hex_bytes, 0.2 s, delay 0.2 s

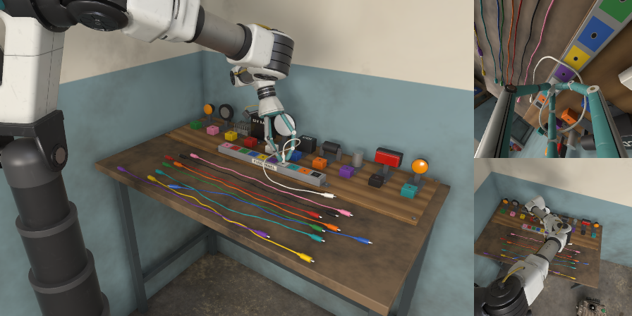R 143 551 1071, 23 87 -44, 62 22 75, 11, tips 0 -11 198, 9 6 197, -13 5 199. Base. Camera 608, -1 46 89, 100 1 0

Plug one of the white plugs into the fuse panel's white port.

7DD7F77C97629317FEF23800800800800800800800800800800800800
